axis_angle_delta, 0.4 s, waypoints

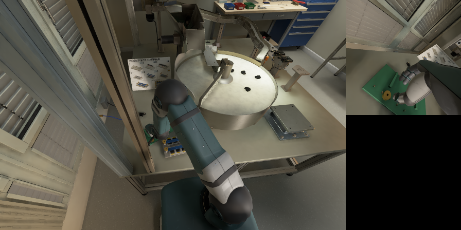R 508 274 91, 9 5 -99, 86 50 10, 34, tips 15 22 124, 24 71 125, 6 71 125. Base. Camera 15 167 919, 62 -5 -79, -8 -100 0

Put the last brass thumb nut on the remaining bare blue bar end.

position: -0.1 0.1 -6.5; rotation: 0.91 0.39 -0.15 0.1; thumb: 0.0 0.0 0.0; index: 0.0 0.0 0.0; middle: 0.0 0.0 0.0
